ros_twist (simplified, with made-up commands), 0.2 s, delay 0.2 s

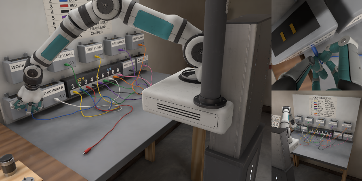R 743 343 74, 48 4 -88, -88 -6 -48, 17, tips 0 28 100, 25 -8 108, 8 8 143, -9 6 141, -25 -8 109. Base. Camera -283 769 526, 60 -71 -36, -78 -63 -5

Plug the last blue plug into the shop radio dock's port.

twist: {linear: {x: 0.003, y: 0.000, z: -0.002}, angular: {x: 0.00, y: 0.00, z: 0.00}}
gripper: {position: 0.025}
thumb: {thumb_x: 0.000, thumb_y: 0.000, thumb_z: 0.000}
index: {index_x: 0.000, index_y: 0.000, index_z: 0.000}
middle: {middle_x: 0.000, middle_y: 0.000, middle_z: 0.000}
ring: {ring_x: -0.001, ring_y: 0.006, ring_z: -0.001}
little: {little_x: 0.000, little_y: 0.000, little_z: 0.000}
cmd_vel: {linear: {x: 0.000, y: 0.000}, angular: {z: 0.00}}
